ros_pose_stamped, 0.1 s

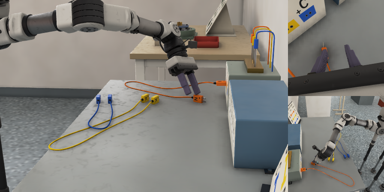R 881 121 46, 40 -44 -80, -51 -84 20, 44. Camera 974 -1332 452, -17 95 -28, 99 17 -2
pose: {position: {x: 0.8810, y: 0.1209, z: 0.0460}, orientation: {x: 0.922, y: -0.226, z: 0.262, w: 0.173}}
gripper: {position: 0.0439}

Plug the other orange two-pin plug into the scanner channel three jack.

pose: {position: {x: 0.8807, y: 0.1206, z: 0.0443}, orientation: {x: 0.923, y: -0.226, z: 0.260, w: 0.174}}
